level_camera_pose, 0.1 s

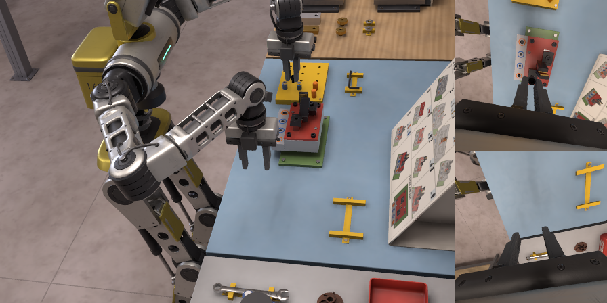R -48 938 1046, 0 100 0, 98 0 -21, 40. L 60 914 1351, 0 100 1, 95 1 -30, 12. Base. Camera 2017, -8 65 76, 99 12 0
R488735512500600500598500479040 L515729588500600501595501470012 B500500500

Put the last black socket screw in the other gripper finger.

L515729578501600501597499477000
